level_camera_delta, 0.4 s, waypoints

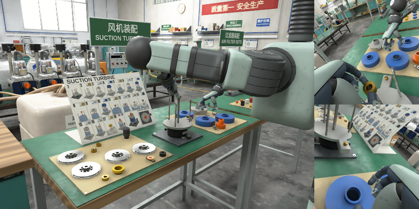R 278 349 1187, -5 91 -42, -99 0 10, 27, tips 13 12 91, 13 67 91, 5 37 62, -8 34 56. L 100 237 1005, 43 90 1, 1 1 -100, 8, tips 15 -24 90, 15 -53 92, 5 -38 53, -8 -36 47. Base. Camera 416, 0 26 97, 100 -1 0

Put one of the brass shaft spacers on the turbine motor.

R500500500500500500499t500500500i500500500m500500500r500501499 L500561500501500501492t501489495i502512493m500500500r500500500 B500500500
